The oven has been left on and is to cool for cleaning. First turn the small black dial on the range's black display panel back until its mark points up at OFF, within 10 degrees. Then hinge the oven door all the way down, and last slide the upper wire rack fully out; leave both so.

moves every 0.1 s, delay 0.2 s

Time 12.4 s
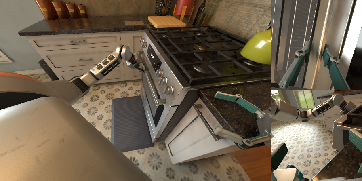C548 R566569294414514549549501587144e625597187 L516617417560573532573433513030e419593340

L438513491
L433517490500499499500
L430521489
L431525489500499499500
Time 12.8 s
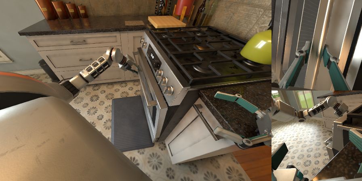C548 R566569295414514549549501587144e626598187 L500620414562572533573432512030e406594335

L432528490500500499500e453502463
L434532490500500498500
L435535490500500498500
L436538490501500498500
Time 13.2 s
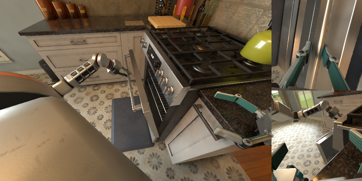C548 R566569295414514549549501587144e626598187 L479626411563570533571430512027e389594324

L438541491501500497500
L440543491501500497500
L442545491501500496500
L444548492501499495500
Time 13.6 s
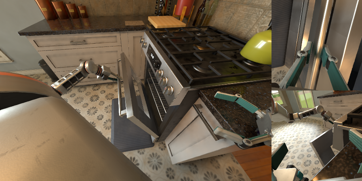C548 R566569295414514548549501587144e626597187 L459637407565568534569428511024e378595312

L446550492501499494500e501517472
L448551493501499494500e505518477
L452551493501500494500e509517484
L459547494501500494500
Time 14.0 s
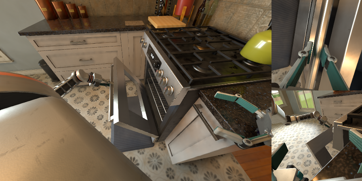C548 R566569295414514548549501587144e626598188 L441651404568564534565425511021e375599302

L466541495502500494500
L476530497
L486519498
hold
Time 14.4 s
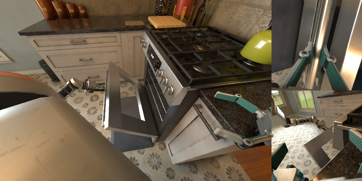C548 R566569295414514548549501587144e626597187 L428665402572560534561421510018e378603298

hold
hold
R503509500 L499501500501500498518
L498500500
L492495497
